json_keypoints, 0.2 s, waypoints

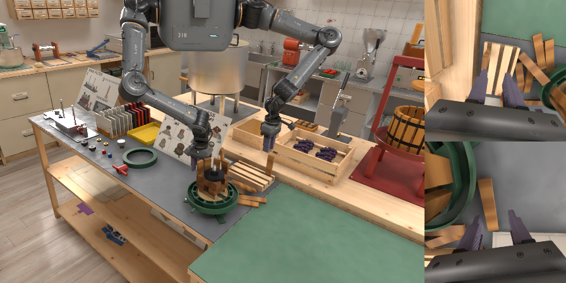R 249 -12 75, 0 -1 -100, -64 -76 1, 48. L 292 295 192, -1 1 -100, 59 -81 -2, 30. Base. Camera 1358 -256 817, -86 23 -46, 23 97 5
{"right": {"points": [249.7, -11.0, 194.7, 271.1, 14.1, 74.4, 227.3, -37.8, 75.0]}, "left": {"points": [293.2, 293.2, 312.2, 306.7, 274.7, 191.8, 277.4, 315.0, 192.6]}, "base": [0.0, 0.0, 0.000]}

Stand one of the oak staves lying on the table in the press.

{"right": {"points": [251.7, 3.8, 188.7, 274.3, 28.8, 68.7, 227.9, -20.7, 68.8]}, "left": {"points": [287.2, 317.3, 309.2, 301.5, 299.5, 188.8, 270.2, 338.2, 189.6]}, "base": [0.0, -0.2, 0.000]}
